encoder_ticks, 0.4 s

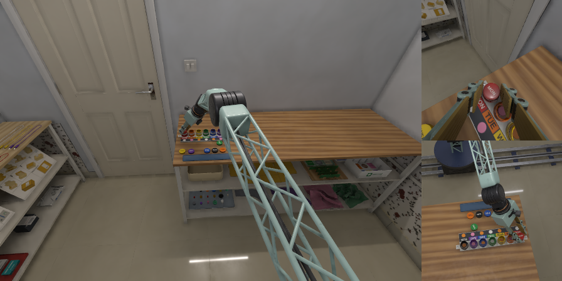R joints -10 79 41 37 38 -65, 1217 328 63, 37 44 -82, 76 -65 0, 46. Torso joints 208. Camera 66 204 870, 78 -5 -62, -6 -100 0
1939,2949,2509,2467,2481,1306,46,208

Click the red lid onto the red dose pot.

1939,2941,2516,2466,2483,1307,57,208
